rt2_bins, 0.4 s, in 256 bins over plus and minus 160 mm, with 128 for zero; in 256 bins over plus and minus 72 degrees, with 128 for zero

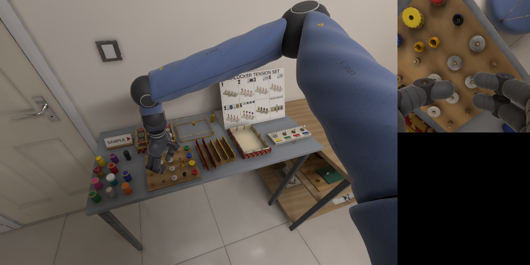R 554 185 64, 0 0 -100, -92 39 0, 23, tips 0 -23 159, 15 22 160, -15 22 160. Base. Head 4 43. Camera 139 5 658, 72 5 -69, 7 -100 0

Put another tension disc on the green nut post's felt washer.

0 123 138 114 128 128 128 216 128 128 128 128 128 128 128 128 128 128 128 128 128 128
